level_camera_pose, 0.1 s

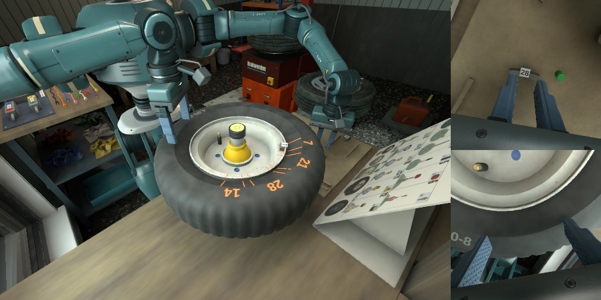R -129 286 425, 0 100 0, -18 0 -98, 90. L 294 456 531, -1 100 0, -89 -1 46, 22. Base. Camera 526, -4 66 75, 100 6 0
R468572356500600500482500402090 L574614383499600500411499546022 B500500500

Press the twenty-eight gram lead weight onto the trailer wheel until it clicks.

hold
